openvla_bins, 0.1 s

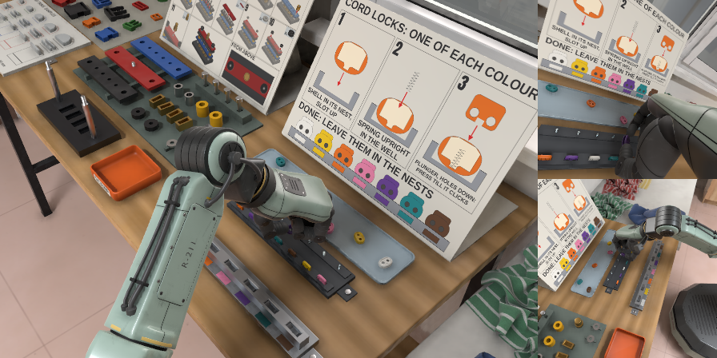R 41 86 883, -1 66 75, 97 -18 16, 6, tips 22 37 128, 24 73 130, 8 52 84, -13 49 74. Base. Camera 713, -1 -72 -70

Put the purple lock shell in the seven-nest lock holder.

123 132 122 145 143 144 8 128 128 128 128 128 128 128 128 128 128 128 128 128 128 128
